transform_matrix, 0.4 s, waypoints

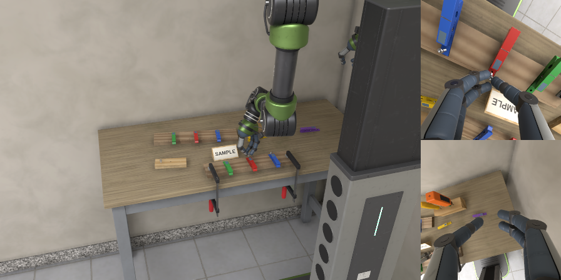R 507 -272 361, 50 -5 -87, -21 -98 -6, 25, tips 0 -22 145, 12 20 146, -12 21 146. L 416 195 56, 1 -3 -100, -35 94 -4, 0, tips 0 9 145, 12 -10 147, -12 -5 145. Base. Camera -956 724 1038, 82 -22 -53, -27 -96 -1
right matrix: 0.844 -0.205 0.496 0.507 -0.208 -0.977 -0.051 -0.272 0.495 -0.060 -0.867 0.361; gripper: 0.025; thumb: 0.000 -0.022 0.145; index: 0.012 0.020 0.146; middle: -0.012 0.021 0.146
left matrix: -0.938 -0.348 0.012 0.416 -0.348 0.937 -0.034 0.195 0.000 -0.036 -0.999 0.056; gripper: 0.000; thumb: 0.000 0.009 0.145; index: 0.012 -0.010 0.147; middle: -0.012 -0.005 0.145
base: 0.000 0.000 0.000

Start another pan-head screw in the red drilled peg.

right index: 0.012 0.019 0.146; middle: -0.012 0.020 0.146
left matrix: -0.936 -0.353 0.012 0.416 -0.353 0.935 -0.033 0.194 0.001 -0.035 -0.999 0.049; thumb: 0.000 0.005 0.143; index: 0.012 -0.004 0.145
